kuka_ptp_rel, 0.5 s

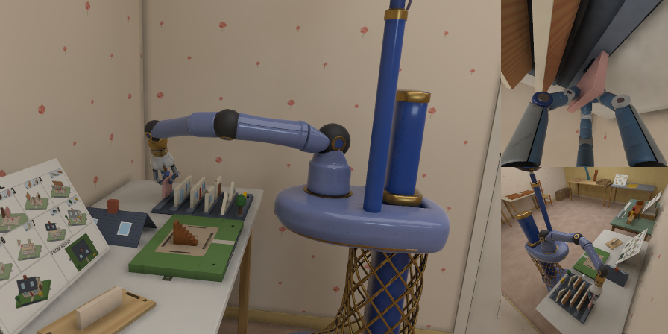R joints 161 -81 112 55 42 64 -23, 678 -184 70, 1 -49 -87, 100 1 0, 6, tips 0 -15 146, 6 7 143, -6 7 144. Torso joints 561. Base. Camera 157 1310 522, 12 -96 -24, -99 -14 5

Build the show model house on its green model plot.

PTP_REL {A1 -12.47, A2 11.82, A3 -1.40, A4 18.77, A5 -1.97, A6 -6.22, A7 -14.32}
GRIP(4.3)
SET_index({index_x 1.0, index_y -1.2, index_z 0.4})
SET_middle({middle_x -1.4, middle_y -1.3, middle_z 0.4})
